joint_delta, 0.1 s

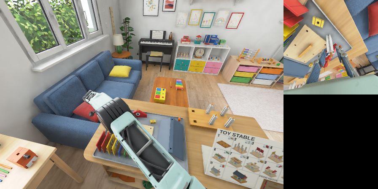R joints -58 71 -8 49 -19 59 92, 518 496 127, 35 -19 -92, 46 89 -1, 40. Torso joints 443. Base. Camera 4 154 810, 75 17 -63, 22 -98 0

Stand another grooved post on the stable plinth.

R500506499499500493502500 B500500500
